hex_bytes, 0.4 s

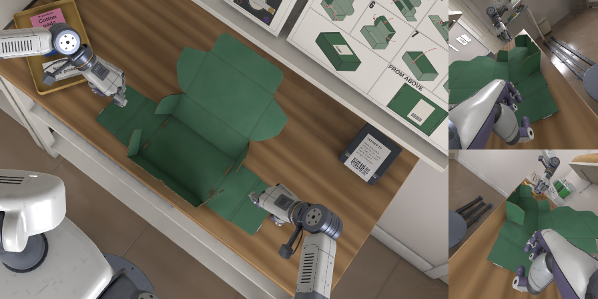R 214 1476 366, -8 99 7, -75 -11 66, 18, tips 17 24 106, 17 70 107, 6 44 74, -10 40 66, -21 39 59. L -199 1478 667, 9 99 -6, -86 11 51, 18, tips 17 -24 106, 17 -70 108, 6 -43 74, -10 -40 66, -21 -39 60. Base. Camera 2385, 7 94 34, 100 -7 0

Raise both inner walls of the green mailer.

7FB7A9952800800800CF88008008008008008008008008008008008008008008007FD855956800800800CFD800800800800800800800800800800800800800800800800800800
